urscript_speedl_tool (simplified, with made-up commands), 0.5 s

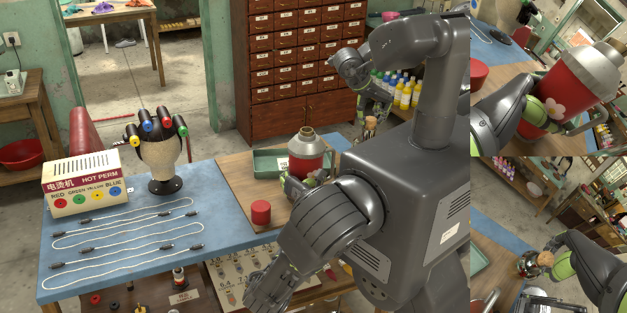R 366 588 1120, 0 100 0, 94 0 34, 30, tips 15 23 124, 24 68 125, 6 68 125, -10 43 56, -22 42 51. L 180 761 1102, 43 21 88, 90 2 -44, 96, tips 19 12 123, 22 -107 123, 5 -102 126, -12 -103 122, -28 -104 102. Base. Camera 859, -3 53 85, 100 5 0

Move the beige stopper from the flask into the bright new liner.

right: speedl(in_tool([0.001, 0.001, 0.001, 0.00, 0.00, 0.00]), a=5)
right: rq_move(124)
right: set_thumb([-0.001, -0.027, 0.001])
right: set_index([0.000, 0.025, 0.001])
right: set_middle([0.001, 0.025, 0.001])
right: set_ring([0.000, -0.003, 0.011])
right: set_little([0.000, -0.003, 0.009])
left: speedl(in_tool([0.000, 0.000, 0.000, 0.00, 0.00, 0.00]), a=5)
left: rq_move(25)
left: set_thumb([0.000, 0.000, 0.000])
left: set_index([0.000, 0.000, 0.000])
left: set_middle([0.000, 0.000, 0.000])
left: set_ring([0.000, 0.000, 0.000])
left: set_little([0.000, 0.000, 0.000])
set_base([0.000, 0.000, 0.000])
